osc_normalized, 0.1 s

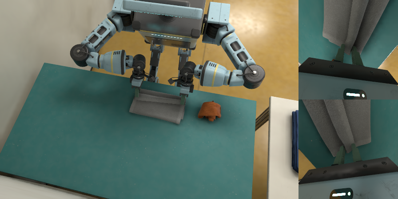R 417 -119 860, 44 -2 -90, 90 -2 44, 22. L 414 145 859, 44 0 -90, -90 1 -44, 22. Base. Camera 997 128 2106, -40 -13 -91, -21 98 -4

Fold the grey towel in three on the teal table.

[-0.036, -0.015, 0.023, 0.000, 0.095, 0.000, 0.60, -0.033, 0.017, 0.023, -0.002, 0.095, 0.000, 0.60, 0.000, 0.000, 0.000]
